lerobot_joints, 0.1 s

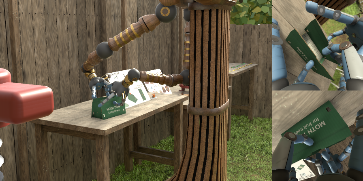R joints 69 -10 -122 97 -52 -80 51, 534 147 119, 73 -16 -66, 68 8 73, 46, tips 0 -33 164, 146 0 157, 0 33 163, -146 0 157. L joints 17 60 -93 56 88 -109 44, 583 121 117, -67 15 -73, -74 -7 67, 45, tips 0 33 163, 147 0 157, 0 -32 163, -146 0 157. Torso joints 541. Base. Camera -731 2265 615, 44 -88 -17, -89 -45 -1
{"right_j1.pos": 68.6, "right_j2.pos": -9.9, "right_j3.pos": -122.2, "right_j4.pos": 96.9, "right_j5.pos": -52.1, "right_j6.pos": -80.0, "right_j7.pos": 50.8, "right_grip.pos": 24, "right_thumb_x.pos": 0.0, "right_thumb_y.pos": -32.6, "right_thumb_z.pos": 163.8, "right_index_x.pos": 145.8, "right_index_y.pos": 0.1, "right_index_z.pos": 157.5, "right_middle_x.pos": -0.1, "right_middle_y.pos": 33.2, "right_middle_z.pos": 162.9, "right_ring_x.pos": -146.3, "right_ring_y.pos": -0.1, "right_ring_z.pos": 157.4, "left_j1.pos": 17.2, "left_j2.pos": 60.0, "left_j3.pos": -93.0, "left_j4.pos": 55.8, "left_j5.pos": 87.6, "left_j6.pos": -109.0, "left_j7.pos": 44.5, "left_grip.pos": 23, "left_thumb_x.pos": 0.0, "left_thumb_y.pos": 32.8, "left_thumb_z.pos": 163.2, "left_index_x.pos": 146.6, "left_index_y.pos": 0.1, "left_index_z.pos": 157.0, "left_middle_x.pos": -0.5, "left_middle_y.pos": -32.1, "left_middle_z.pos": 162.6, "left_ring_x.pos": -146.4, "left_ring_y.pos": -0.1, "left_ring_z.pos": 157.1, "t1.pos": 541.2, "forward.pos": 0.0, "left.pos": 0.0, "turn_left.pos": 0.0}

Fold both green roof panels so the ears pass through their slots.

{"right_j1.pos": 68.5, "right_j2.pos": -8.7, "right_j3.pos": -123.1, "right_j4.pos": 93.4, "right_j5.pos": -58.0, "right_j6.pos": -75.9, "right_j7.pos": 56.2, "right_grip.pos": 24, "right_thumb_x.pos": 0.0, "right_thumb_y.pos": -32.8, "right_thumb_z.pos": 164.0, "right_index_x.pos": 146.1, "right_index_y.pos": 0.1, "right_index_z.pos": 157.3, "right_middle_x.pos": -0.1, "right_middle_y.pos": 32.8, "right_middle_z.pos": 163.0, "right_ring_x.pos": -146.0, "right_ring_y.pos": -0.1, "right_ring_z.pos": 157.2, "left_j1.pos": 15.6, "left_j2.pos": 60.6, "left_j3.pos": -96.6, "left_j4.pos": 52.2, "left_j5.pos": 92.2, "left_j6.pos": -109.2, "left_j7.pos": 42.8, "left_grip.pos": 24, "left_thumb_x.pos": 0.0, "left_thumb_y.pos": 32.5, "left_thumb_z.pos": 162.7, "left_index_x.pos": 147.2, "left_index_y.pos": 0.2, "left_index_z.pos": 156.5, "left_middle_x.pos": -0.8, "left_middle_y.pos": -32.7, "left_middle_z.pos": 162.7, "left_ring_x.pos": -146.6, "left_ring_y.pos": -0.1, "left_ring_z.pos": 157.0, "t1.pos": 541.7, "forward.pos": 0.0, "left.pos": 0.0, "turn_left.pos": 0.0}
